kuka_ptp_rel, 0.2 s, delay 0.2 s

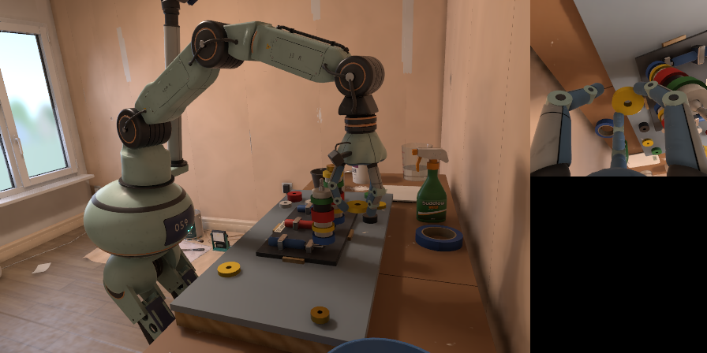R joints 12 46 58 2 68 -142, 618 -133 949, 0 1 -100, -63 78 0, 51, tips 0 -33 147, 29 16 147, -30 18 147. Torso joints 263. Base. Camera 713 -818 1196, -39 88 -25, 92 38 -8

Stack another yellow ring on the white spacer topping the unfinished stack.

PTP_REL {A1 0.59, A2 -5.98, A3 7.03, A4 0.21, A5 -0.72, A6 6.75}
GRIP(35.8)
SET_index({index_x -1.6, index_y -0.2, index_z -0.5})
SET_middle({middle_x 1.0, middle_y -1.0, middle_z -1.0})
